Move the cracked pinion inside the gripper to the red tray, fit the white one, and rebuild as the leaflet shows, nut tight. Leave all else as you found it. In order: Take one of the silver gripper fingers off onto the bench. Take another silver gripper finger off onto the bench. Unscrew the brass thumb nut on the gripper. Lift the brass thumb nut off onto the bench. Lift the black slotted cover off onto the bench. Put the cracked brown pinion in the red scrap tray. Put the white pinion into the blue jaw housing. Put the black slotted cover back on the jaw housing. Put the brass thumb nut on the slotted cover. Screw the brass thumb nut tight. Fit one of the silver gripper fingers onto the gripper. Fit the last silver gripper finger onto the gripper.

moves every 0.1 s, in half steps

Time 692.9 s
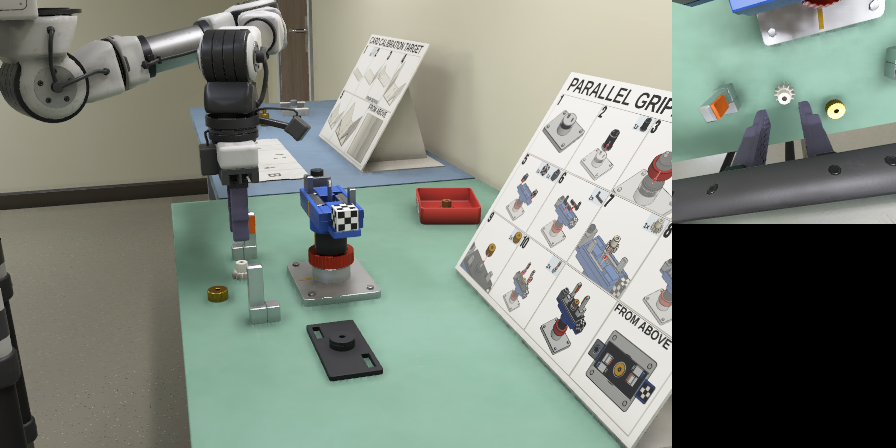C518 R469581476500600500524500403032e467518566

R502518500
R500536500
R498544500
R500540498
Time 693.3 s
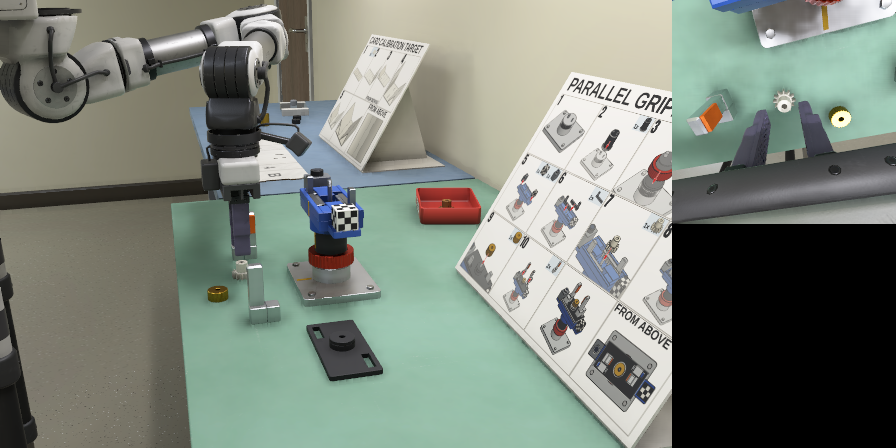C518 R469586476500600500524500403032e468521566

R500532500
R500526500
R500514500
hold
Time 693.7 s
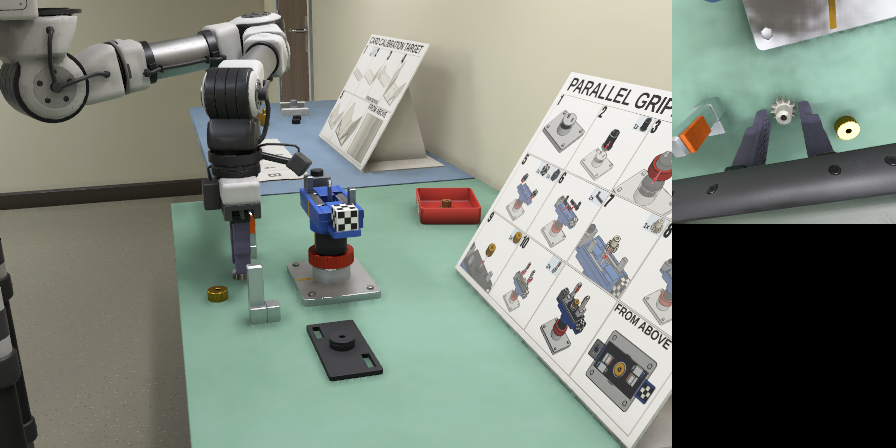C518 R469593476500600500524500403032e468523566

hold
R500500500500500500468
hold
hold
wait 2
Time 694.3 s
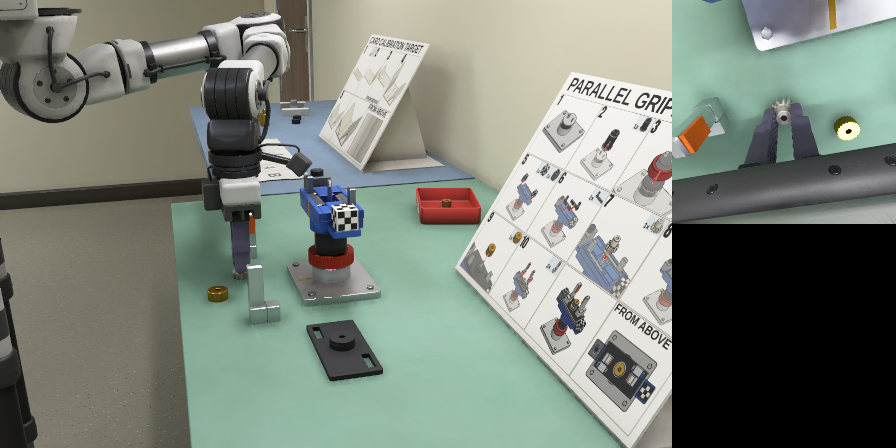C518 R469593476500600500524500403015e468523566

hold
hold
hold
R504478500
R510452499500498500500
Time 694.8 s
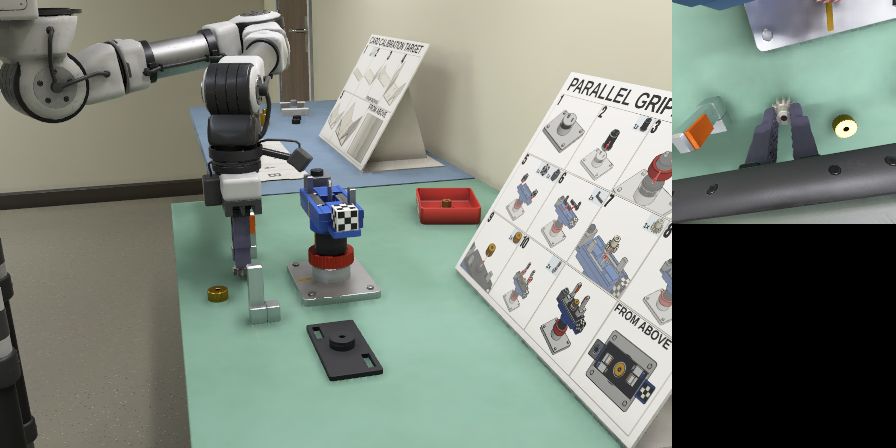C518 R469590476500600500524500403015e468522566

R522430496500496500500
R533420492500494500500
R543414489502492500500
R547410489502492500500
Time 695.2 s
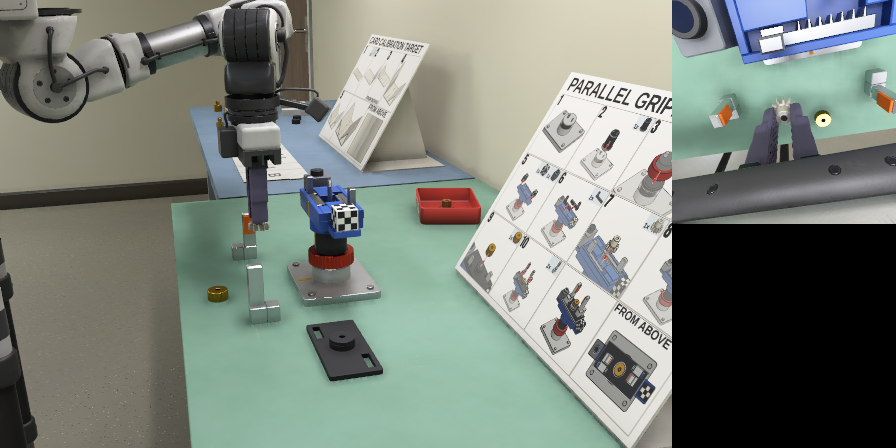C518 R477572474500600500529500404015e467515564

R549410489500492500500
R551410488500492500500
R555412486500492500500
R559416486500492500500
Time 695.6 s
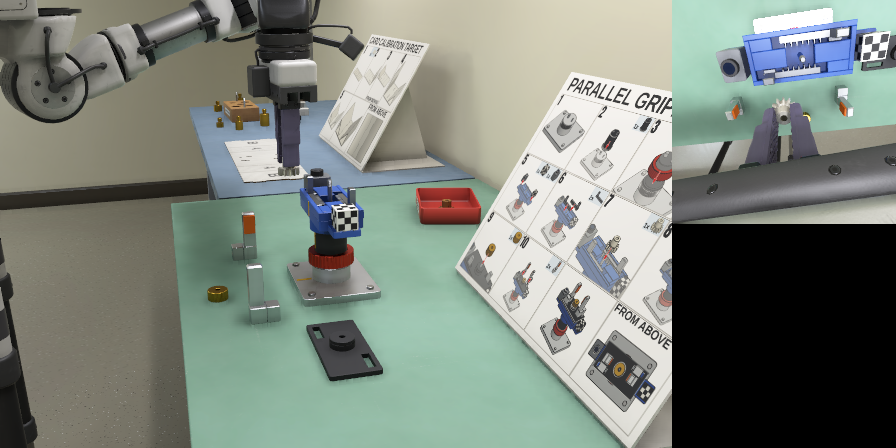C518 R488553472500600500534500406015e467506560

R563436485500492500500
R565464485500494500500
R547508489500494498500
R525540493500494498500
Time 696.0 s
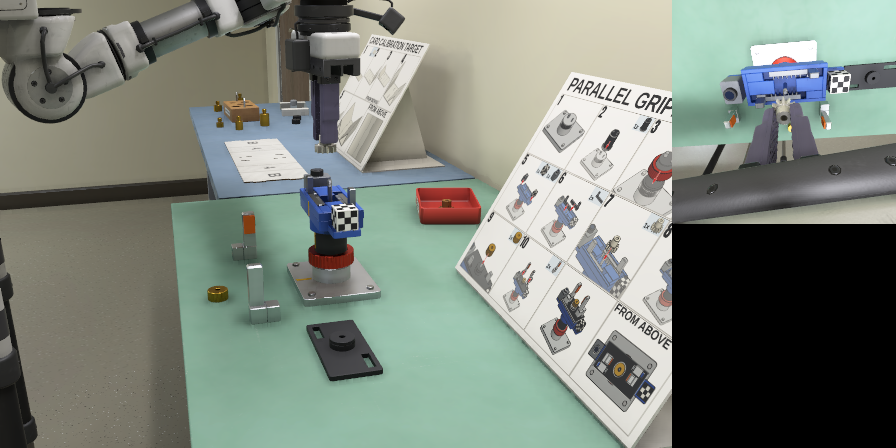C518 R499549469500600500539500408015e470504553

R510548499
R504538500
R502520500
hold
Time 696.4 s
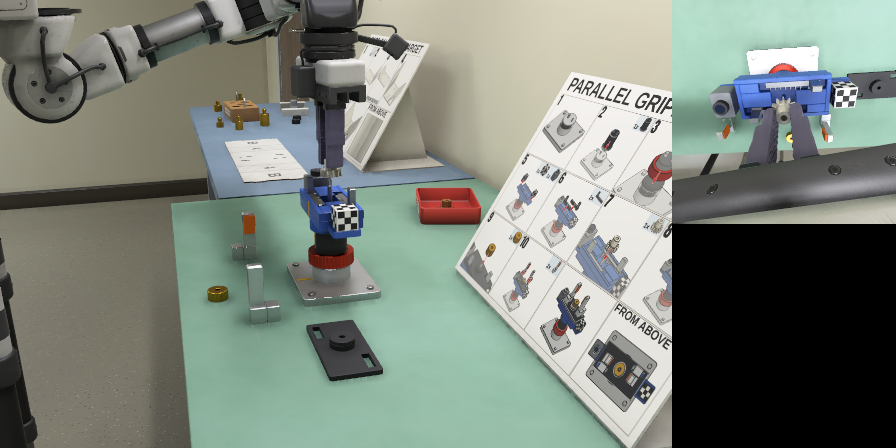C518 R500555469500600500540500408015e471507554

R498500500
hold
hold
R500504500500502500500
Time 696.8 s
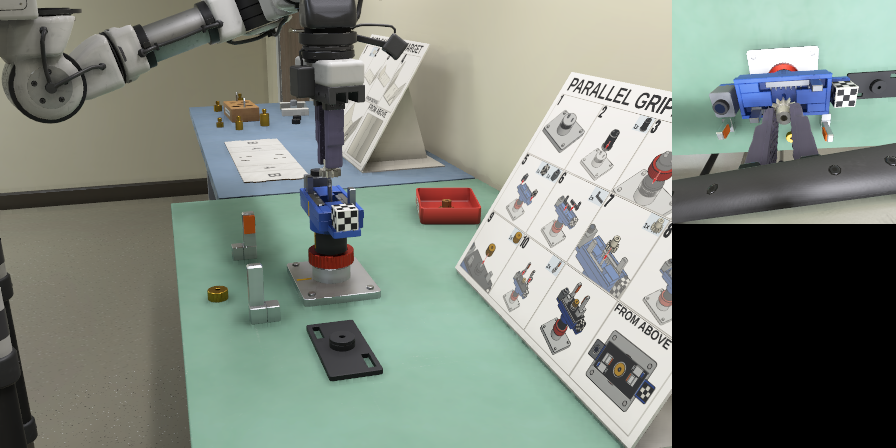C518 R500556469500600500539500408015e471507554

R498506500500504500500
R498506502500504500500
R500506502
R500506500
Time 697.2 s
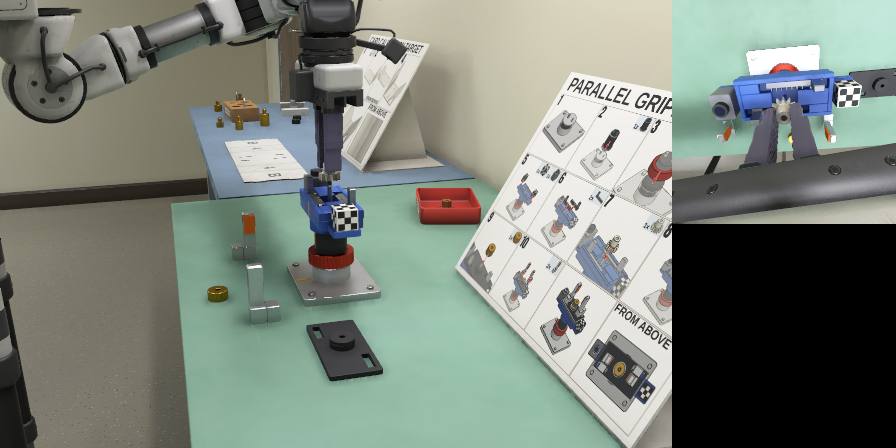C518 R500557470500600500537500407015e471508554

R500506498
R500506500
R500508500
R500508500
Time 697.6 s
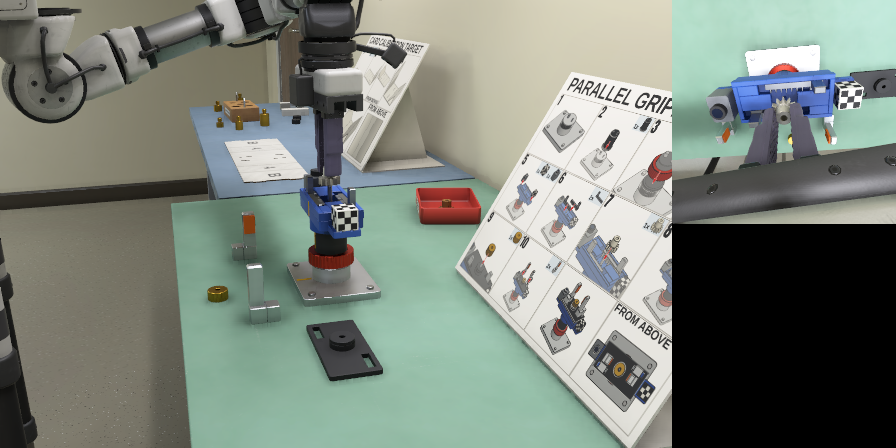C518 R499558469500600500538500407015e471509554

R500510500
R500510500
R500510500
R500510500
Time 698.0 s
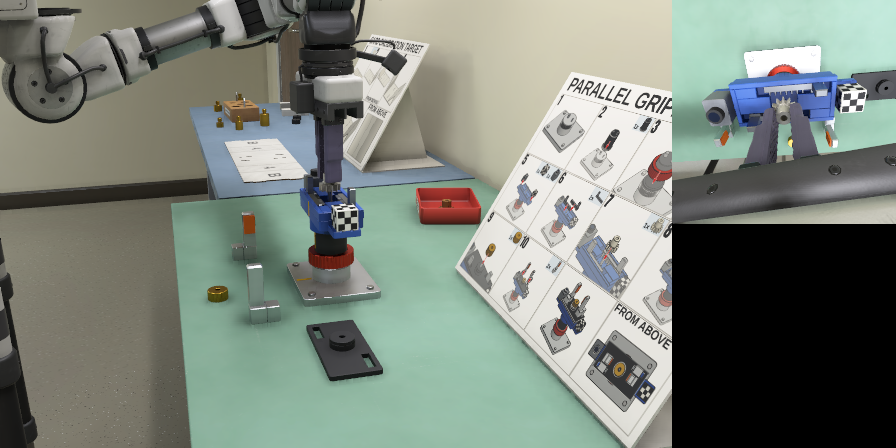C518 R500560469500600500538500407015e471510555

R500510500
R500510500
R500510500
R500512500
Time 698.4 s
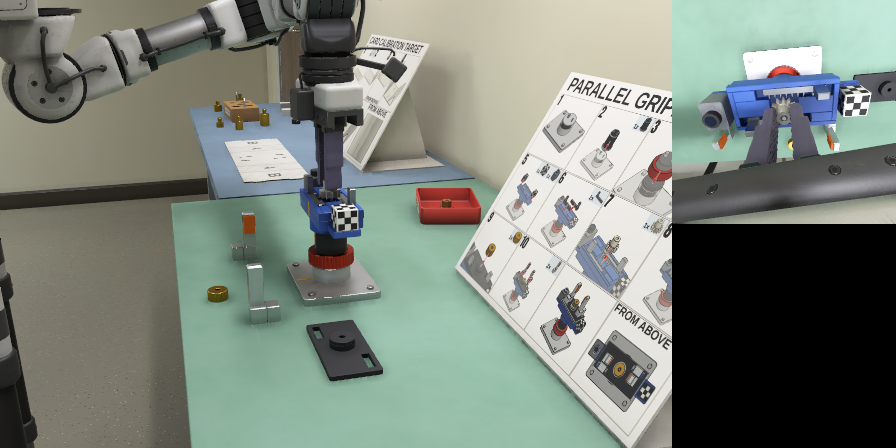C518 R499563469500600500537500407015e471511555

R500512500
R500510500
R500510500
R500510500
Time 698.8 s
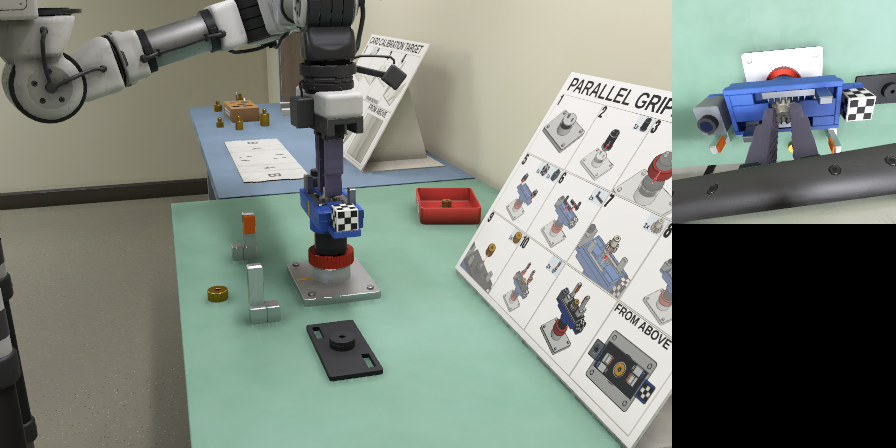C518 R499565469500600500537500407015e472512555

R500510500
hold
hold
R500500500
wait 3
R500500500500500500513
hold
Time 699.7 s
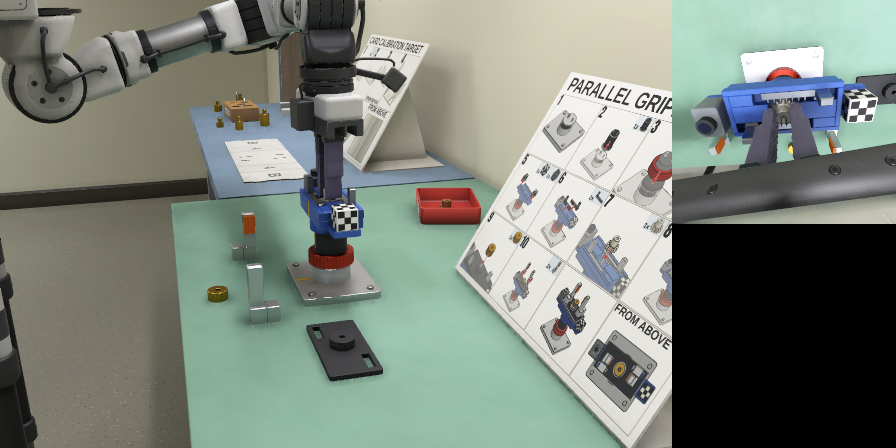C518 R499565469500600500537500407015e472512555

hold
hold
hold
hold
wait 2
